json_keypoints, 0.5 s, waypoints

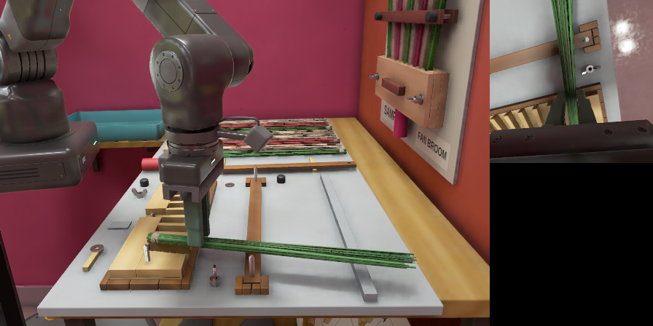R 408 -468 70, -3 1 -100, -36 -93 0, 18. Base. Camera 406 -969 349, 13 93 -34, 99 -15 -4
{"arm": {"points": [411.9, -468.9, 190.0, 415.2, -450.3, 70.0, 401.5, -485.3, 70.1]}, "base": [0.0, 0.0, 0.000]}

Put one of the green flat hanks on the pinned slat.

{"arm": {"points": [410.3, -469.3, 170.1, 410.5, -458.9, 50.1, 403.2, -477.5, 50.2]}, "base": [0.3, 0.2, 0.001]}
